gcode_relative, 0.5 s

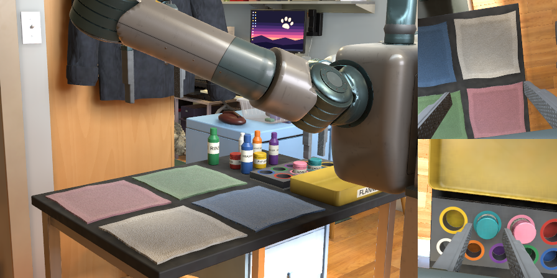R 488 -270 834, 1 0 -100, 3 100 0, 54. L 473 339 1074, 0 0 -100, 0 100 0, 128. Base. Camera -639 1108 1274, 75 -63 -22, -64 -77 1

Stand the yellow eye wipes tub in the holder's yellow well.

T1 G91 G1 X73.0 Y45.7 Z16.9
T2 G91 G1 X0.3 Y0.2 Z-0.2
